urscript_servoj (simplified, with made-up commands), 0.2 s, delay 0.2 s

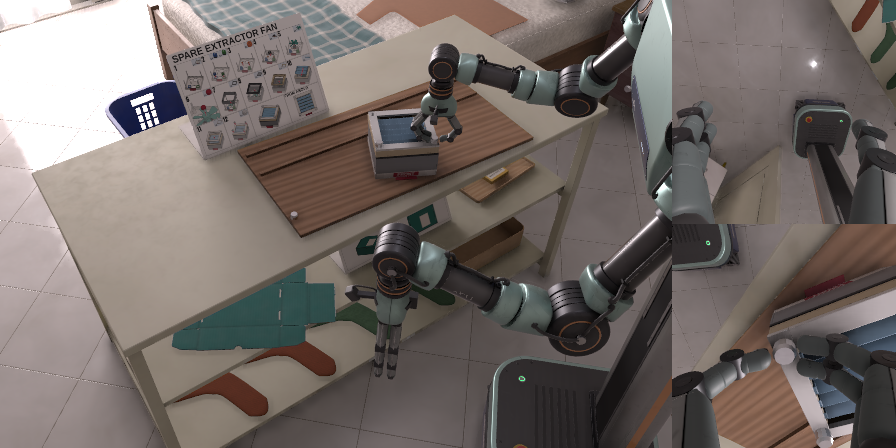R joints 14 21 87 21 -101 1, 491 -371 117, 1 0 -100, 100 -4 1, 21, tips 0 -20 129, 12 19 130, -12 18 131. L joints 21 14 94 15 -115 91, 512 318 192, 0 0 -100, 0 -100 0, 126, tips 0 75 145, 12 -74 147, -12 -74 147. Torso joints 853. Base. Camera 450 1028 1214, 15 -68 -71, -98 -20 -2
right: servoj([0.2485, 0.3714, 1.5112, 0.3715, -1.7557, 0.0153])
right: rq_move(212)
right: set_thumb([0.000, -0.020, 0.129])
right: set_index([0.012, 0.019, 0.130])
right: set_middle([-0.012, 0.018, 0.131])
left: servoj([0.3699, 0.2460, 1.6331, 0.2532, -2.0006, 1.5876])
left: rq_move(0)
left: set_thumb([0.000, 0.075, 0.145])
left: set_index([0.012, -0.074, 0.147])
left: set_middle([-0.012, -0.074, 0.147])
set_torso([0.853])
set_base([0.000, 0.000, 0.0000])

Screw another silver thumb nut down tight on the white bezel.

right: servoj([0.2485, 0.3708, 1.5055, 0.3735, -1.7500, -0.2680])
right: rq_move(232)
right: set_thumb([0.000, -0.016, 0.129])
right: set_index([0.012, 0.016, 0.130])
right: set_middle([-0.012, 0.012, 0.131])
